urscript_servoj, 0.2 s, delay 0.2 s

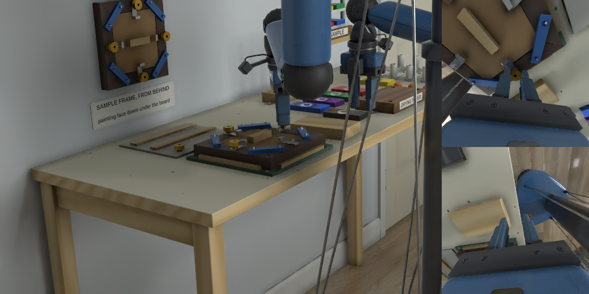R joints -26 -28 135 0 -107 -74, 239 -140 85, 0 0 -100, -99 -17 0, 32. L joints -36 -2 110 0 -108 -93, 351 19 63, 0 0 -100, 78 -63 0, 23. Torso joints 726. Base. Camera -863 1221 500, 74 -61 -28, -65 -76 -6
servoj([-0.4470, -0.4912, 2.3519, -0.0019, -1.8614, -1.2939]) # right
rq_move(168) # right
servoj([-0.6285, -0.0430, 1.9196, -0.0014, -1.8784, -1.6250]) # left
rq_move(192) # left
set_torso([0.726])
set_base([0.000, 0.000, 0.0000])

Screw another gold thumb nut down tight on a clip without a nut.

servoj([-0.6299, -0.0443, 1.9201, -0.0027, -1.8756, -2.5773]) # left
rq_move(217) # left
